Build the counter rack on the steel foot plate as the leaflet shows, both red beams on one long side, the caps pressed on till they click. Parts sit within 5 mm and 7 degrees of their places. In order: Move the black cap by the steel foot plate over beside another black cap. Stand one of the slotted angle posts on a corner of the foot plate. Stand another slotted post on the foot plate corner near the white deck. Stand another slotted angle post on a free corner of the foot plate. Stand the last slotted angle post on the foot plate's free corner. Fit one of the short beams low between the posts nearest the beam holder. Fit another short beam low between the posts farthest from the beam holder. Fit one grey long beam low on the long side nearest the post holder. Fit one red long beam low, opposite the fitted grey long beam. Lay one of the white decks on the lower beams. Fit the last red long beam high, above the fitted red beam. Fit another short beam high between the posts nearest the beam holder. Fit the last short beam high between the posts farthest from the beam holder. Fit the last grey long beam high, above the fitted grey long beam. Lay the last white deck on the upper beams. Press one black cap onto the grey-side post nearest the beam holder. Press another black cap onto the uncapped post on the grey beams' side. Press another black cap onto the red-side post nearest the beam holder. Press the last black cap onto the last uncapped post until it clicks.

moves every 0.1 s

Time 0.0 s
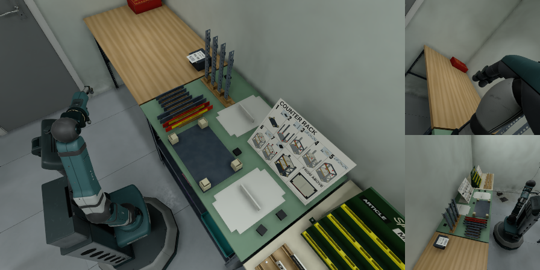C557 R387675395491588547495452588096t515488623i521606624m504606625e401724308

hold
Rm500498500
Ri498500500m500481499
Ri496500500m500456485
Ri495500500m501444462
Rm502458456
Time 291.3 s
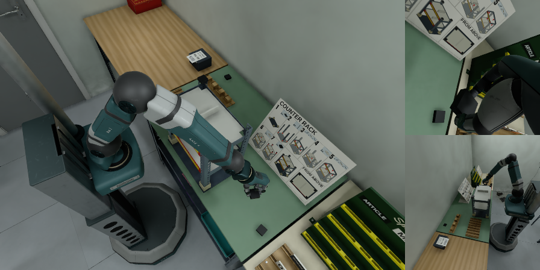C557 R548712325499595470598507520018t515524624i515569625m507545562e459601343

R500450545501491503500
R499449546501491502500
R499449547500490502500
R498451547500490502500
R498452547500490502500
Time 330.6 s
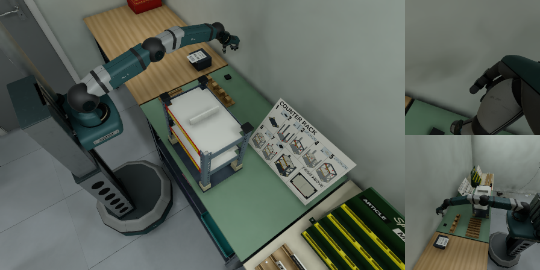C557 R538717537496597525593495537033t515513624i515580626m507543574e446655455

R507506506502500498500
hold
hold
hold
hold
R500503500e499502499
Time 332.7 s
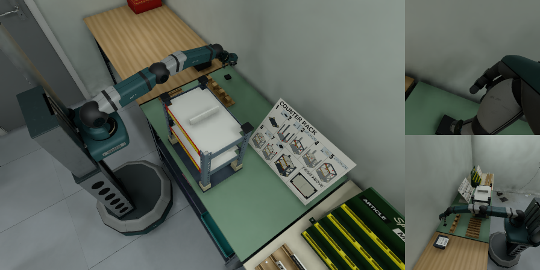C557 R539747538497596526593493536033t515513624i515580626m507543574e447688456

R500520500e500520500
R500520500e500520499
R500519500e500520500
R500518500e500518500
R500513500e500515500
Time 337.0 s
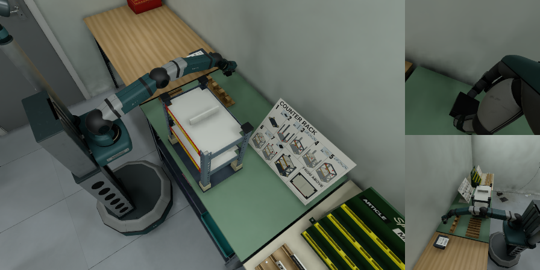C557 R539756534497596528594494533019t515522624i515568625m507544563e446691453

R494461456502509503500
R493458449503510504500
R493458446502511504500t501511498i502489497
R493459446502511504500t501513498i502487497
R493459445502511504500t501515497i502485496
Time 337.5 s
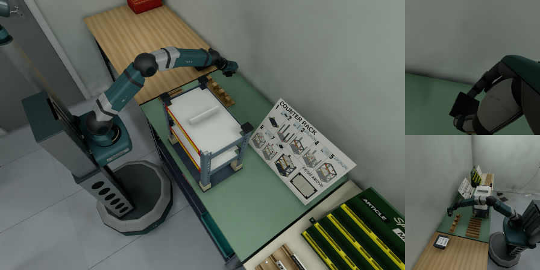C557 R536735508497594533599498515019t515522624i516568625m507545563e438660439

R493459444502511504500t501517497i502484496
R494459444502511503500t501519496i502482495
R494460444502511503500
R493461444502511503500
R493461444502512503500
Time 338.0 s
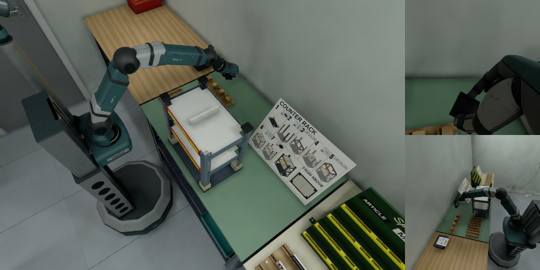C557 R533713480500593538600502495019t515522624i515567625m507545563e426643423

R493461443502512503500
R493462442502512503500
R492463441502513503500
R491465440502513502500
R490467439502513502500
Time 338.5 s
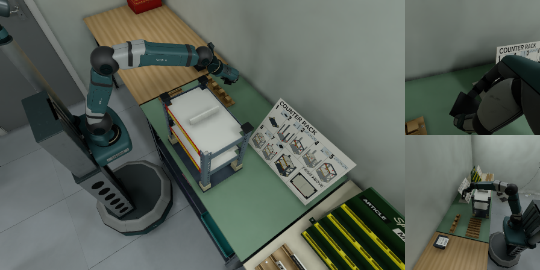C557 R529694451506591542596507472019t515522624i515567625m507545563e412634411

R489468439501513501500
R487470438501513501500
R486471437501513501500
R484473436500513501500
R483475436500513501500
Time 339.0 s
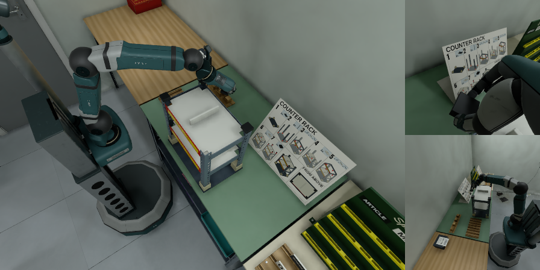C557 R522678419515590542587509451019t515522624i515567625m507545563e399629404

R482478435500513501500
R482482434500513501500
R481486433499514501500
R480491432499514501500
R479495431498513500500
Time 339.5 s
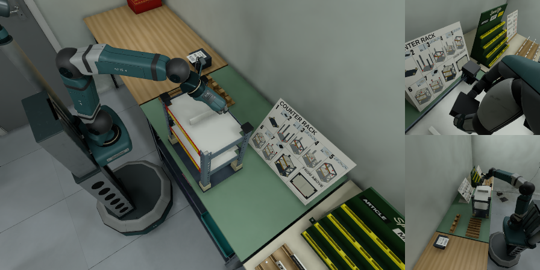C557 R513670387524590537572509431019t515522624i515567625m507545563e391628401

R478499431498513501500
R478502431498513501500
R479504435499513501500
R481506442499511501500
R485509456499508501500
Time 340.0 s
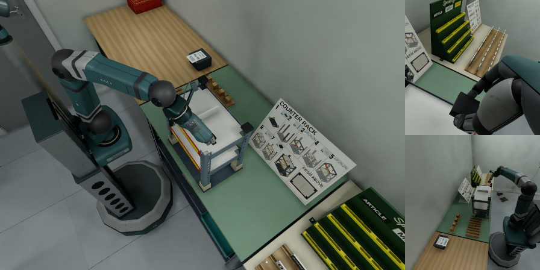C557 R504671354530591529555508417019t515522624i515567625m507545563e389628399

R491511472499505501500
R496510485
R498505493t500513497i502487497
Rt500508498i501492498
hold
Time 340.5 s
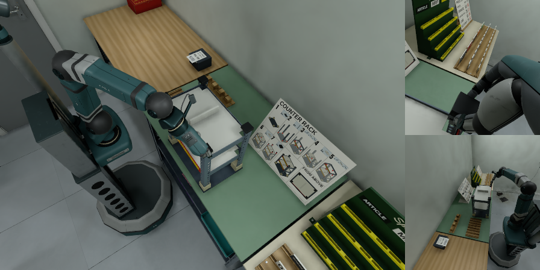C557 R502674347531591527551508414019t515522624i515568625m507545563e390628398

R500500499
hold
hold
hold
R500500499
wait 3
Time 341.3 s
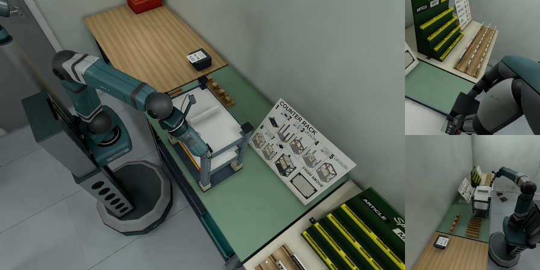C557 R502674346531591527551508414020t515522624i515568625m507545563e390628398

R499504502
R499507503501501499500
R499509502
R500509501
R501505504
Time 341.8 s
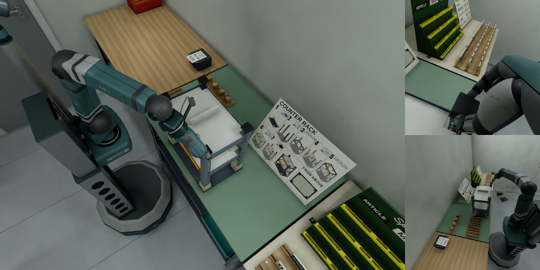C557 R501678347532591527550508414020t515522624i515568625m507545563e389628398

R502502508501500499500
R502500510501500498500
R502500510501500497500
R500501507499501495500
R498503504497501492500
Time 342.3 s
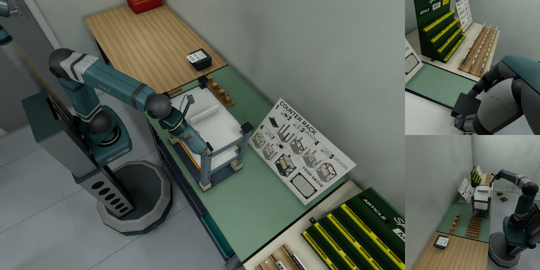C557 R502679351538589527550505414019t515523624i514569625m507545563e387627400

R497503502496501489500t502510498i502488497
R497504501496501490500t502512498i503486497
R497503498497501494500t502514497i503484496
R498503495t502516496i503482495
R499502494499500501500t501514497i502485496
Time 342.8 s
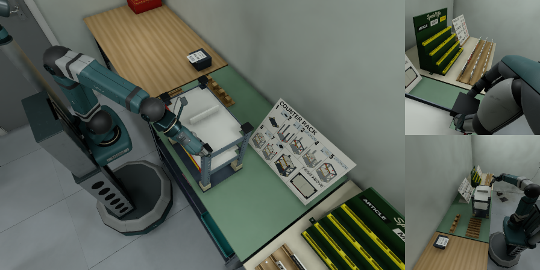C557 R501680350548585522549495413019t516523624i516568625m507545563e381627403

R499502494t500508499i500491498
R499501496
hold
R500501499500500500500t501512498i502490498
Rt501514497i502488497
Rt501517496i502485496
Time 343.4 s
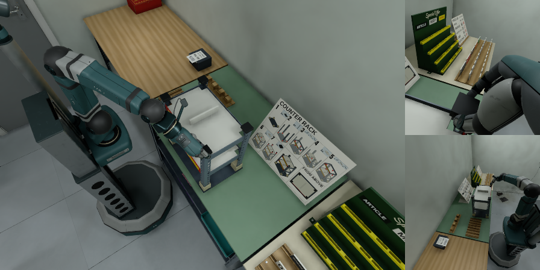C557 R501680349547586521549495413019t515522624i515568625m507545563e382627402

Rt501518495i502483495
R500502499t502520495i503481494
R500503499
R500503499
R500502500t501517496i502484496
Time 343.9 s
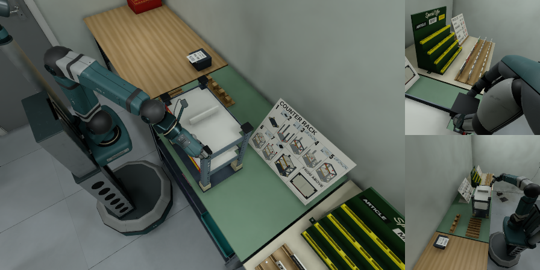C557 R501681348547586521549495413019t516522624i516567625m507545563e382627402

Rt501519496i502482495
Rt501520495
Ri502481494
Rt501524493i503477492
R500504500t503536486i506465484m500500501
R500507500t503540483i506462481
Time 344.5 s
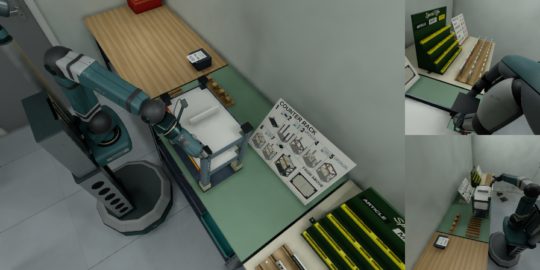C557 R501681349547586521549495413018t517523624i515567625m507545563e382627402

R500510499t503541483i507461481
R500511499
R500512499i507460480m500500499
R501513499
R501514499
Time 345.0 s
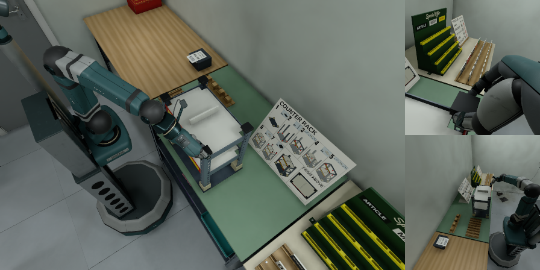C557 R501682349548585521549494413017t518524624i515567625m507545563e382627402

hold
R500514498
R500515498
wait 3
R501515498
R501516498
R500517498
hold
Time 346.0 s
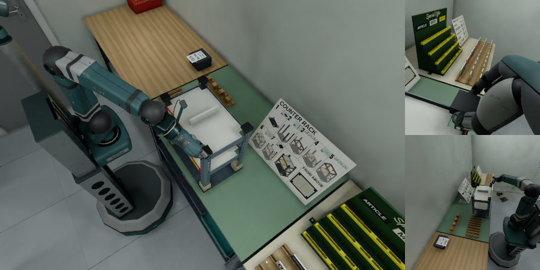C557 R501682349548585521549493413017t519524624i515568625m507545563e382627402

hold
R501516497
hold
R501517497
hold
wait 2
